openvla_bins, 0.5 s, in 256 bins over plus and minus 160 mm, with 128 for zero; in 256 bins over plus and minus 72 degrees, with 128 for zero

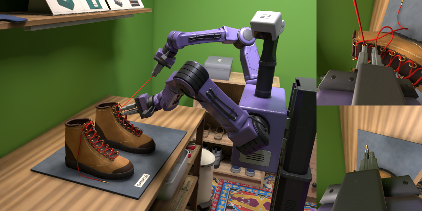R -17 -160 1572, -51 70 51, 85 49 18, 3. L -147 24 1396, -90 22 36, 32 92 22, 12. Base. Camera 671, 4 -94 -34

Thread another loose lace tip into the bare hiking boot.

152 50 127 140 120 148 0 128 128 128 128 128 128 33 128 128 128
